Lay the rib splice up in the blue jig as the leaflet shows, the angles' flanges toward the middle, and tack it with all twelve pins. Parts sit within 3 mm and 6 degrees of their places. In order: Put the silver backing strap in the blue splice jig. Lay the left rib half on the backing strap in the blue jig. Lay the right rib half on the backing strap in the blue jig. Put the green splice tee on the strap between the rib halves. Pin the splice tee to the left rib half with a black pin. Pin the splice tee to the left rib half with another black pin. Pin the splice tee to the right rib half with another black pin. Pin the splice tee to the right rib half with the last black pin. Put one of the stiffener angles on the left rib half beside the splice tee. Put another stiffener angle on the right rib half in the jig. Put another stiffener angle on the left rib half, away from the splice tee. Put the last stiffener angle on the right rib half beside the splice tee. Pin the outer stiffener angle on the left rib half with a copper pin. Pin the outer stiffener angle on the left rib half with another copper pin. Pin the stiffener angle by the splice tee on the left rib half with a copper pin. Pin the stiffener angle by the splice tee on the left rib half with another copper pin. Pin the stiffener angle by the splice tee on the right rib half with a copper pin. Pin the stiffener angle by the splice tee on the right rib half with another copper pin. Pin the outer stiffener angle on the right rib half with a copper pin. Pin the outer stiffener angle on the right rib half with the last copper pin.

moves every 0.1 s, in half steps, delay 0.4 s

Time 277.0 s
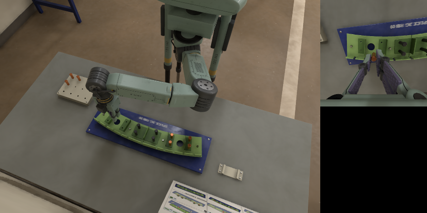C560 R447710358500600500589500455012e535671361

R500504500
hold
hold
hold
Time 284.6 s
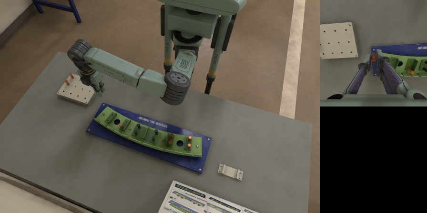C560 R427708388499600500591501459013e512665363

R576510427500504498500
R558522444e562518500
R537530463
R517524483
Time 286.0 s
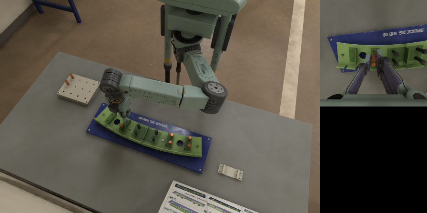C560 R453714364500600500590500455013e541674361

R500512500
R500512500500500502500
R500512500
R500512500
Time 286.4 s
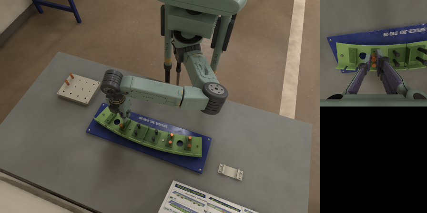C560 R453716364499600500589501455013e542675360

R500512500
R500512500
R500512500
R500510500
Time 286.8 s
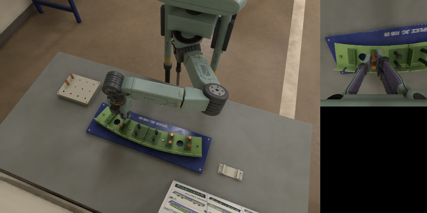C560 R453719364498600500589501455013e543676360

R500508500
hold
hold
R500504500500500500510
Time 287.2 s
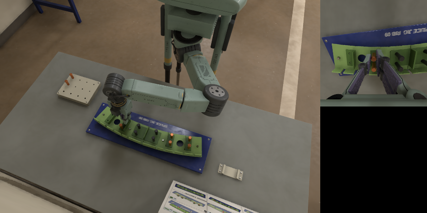C560 R453721364498600500589501455013e543677360

R500500500500500500511
hold
hold
hold
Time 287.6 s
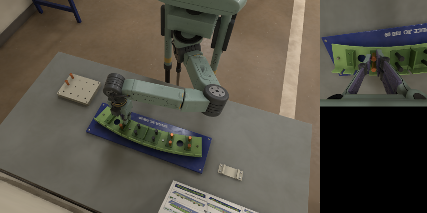C560 R453721364498600499589501455013e543677360

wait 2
R498476500
R492454506
R461456527500498500500
R428476550
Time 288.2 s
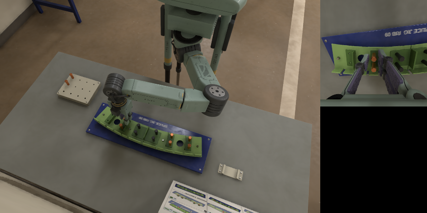C560 R453721364498600500589501455024e543677360

R410490563500498498500
R410498565500496500500
R406500567500494500500
R408500565
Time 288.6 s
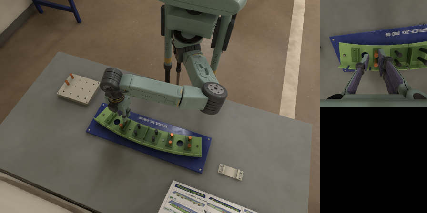C560 R448714368498600500590502456024e534672360

R406500567500496500500
R410500565500494502500
R408500565500494502500
R408500565
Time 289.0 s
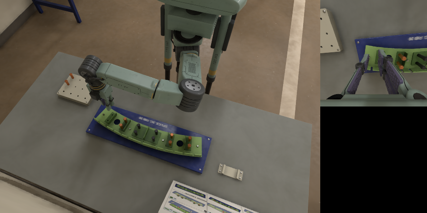C560 R428713381499600500591500458024e512668362

R408500567500496502500
R408500565500494502500
R406502565
R406502565500496500500
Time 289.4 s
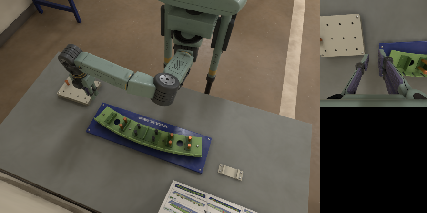C560 R408713395500600500592500462024e490667369

R408508565500496500500
R416516559500496502500
R439536542
R471550519
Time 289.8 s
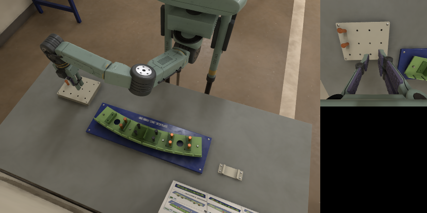C560 R388713408500600500593500464024e469668382

R492548502
R498534498
R500518498
hold
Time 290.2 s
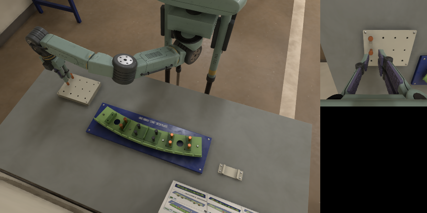C560 R373716419501600500594499466024e458671392

hold
hold
R500500500500500500484
hold
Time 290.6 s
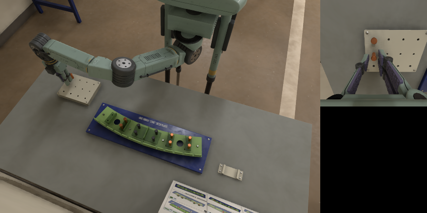C560 R372724419500600500594500467024e457674391

hold
hold
hold
hold
R500496500
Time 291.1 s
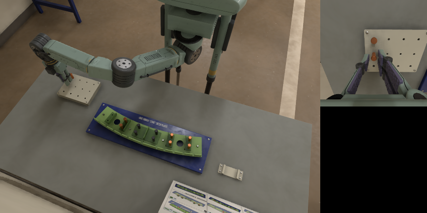C560 R372724419500600500594500467017e457674391

R500478500
R502454498
R514438488
R531434473500502500500
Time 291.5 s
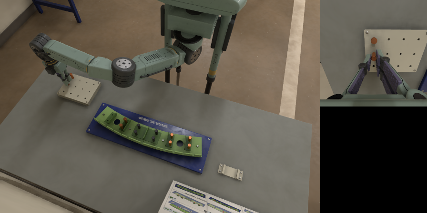C560 R372724419500600500594500467012e457674391

R552458452500504500500
R570484436500506498500
R578500427500508498500
R580502427500510498500
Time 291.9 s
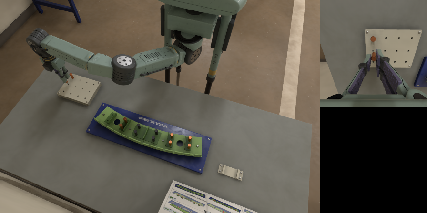C560 R374714417499600500594501466012e460669390

R582502425500510498500e586494443
R580500425500510498500
R578500427500510498500
R580500425502510498500
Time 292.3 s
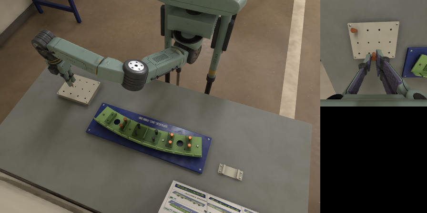C560 R389710404499600500592501462012e476667376

R582502425502510498500
R580502427500510498500
R580502427500510498500
R578504429500508498500
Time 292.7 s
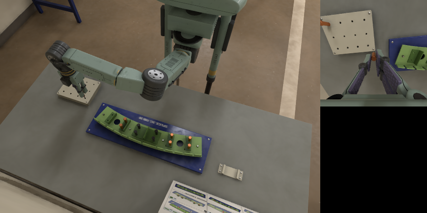C560 R406710389499600499589500455012e495667367

R560510444
R543516461500502500500
R523516479
R508512492
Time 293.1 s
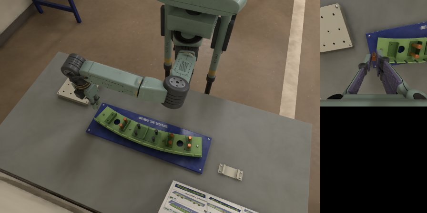C560 R424711373500600500586500448012e514669361

R500506498
hold
hold
hold
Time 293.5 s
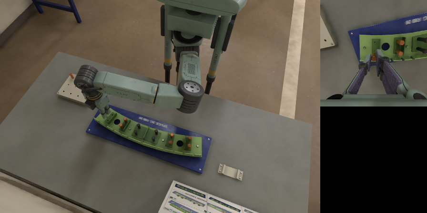C560 R432713367499600500585501447012e520671360

hold
R500504500
R500508500
R500512498
R500512498
R500512500
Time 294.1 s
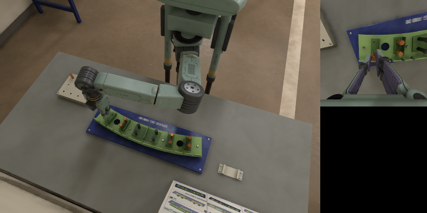C560 R432714366500600500585500447012e520672360

R500510500
R500512500
R500512500
R500512500
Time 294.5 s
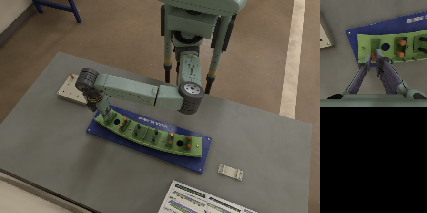C560 R432716366500600500585500447012e520673359

R500512500
R500512500
R500510500
R500506500
